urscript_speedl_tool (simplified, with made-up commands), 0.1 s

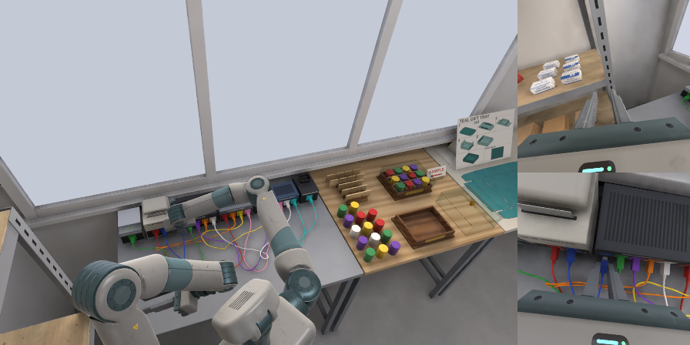R -315 1302 902, -10 93 34, 96 0 30, 17. L -301 965 413, -89 44 -12, -11 6 99, 30. Base. Camera 1348, 2 71 71, 100 -3 0

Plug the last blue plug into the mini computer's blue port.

right: speedl(in_tool([0.029, 0.001, 0.014, 0.00, 0.00, 0.00]), a=5)
right: rq_move(255)
left: speedl(in_tool([0.000, 0.000, 0.000, 0.00, 0.00, 0.00]), a=5)
left: rq_move(196)
set_base([0.000, 0.000, 0.00])
